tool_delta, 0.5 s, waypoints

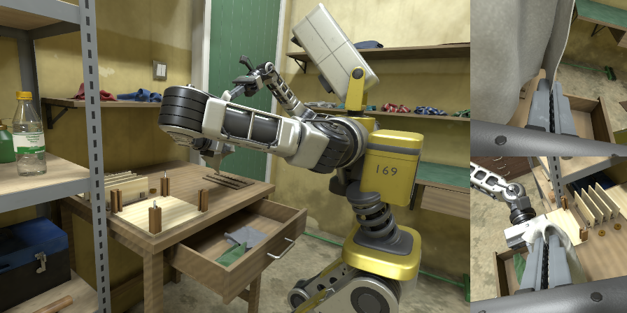R -17 0 990, -63 53 -57, -67 0 74, 4. L -22 179 926, 55 31 78, 81 0 -58, 2. Base. Camera 1182, 1 22 98, 100 -6 0

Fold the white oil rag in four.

R498497500494498504503 L502495488499496505498 B500500500
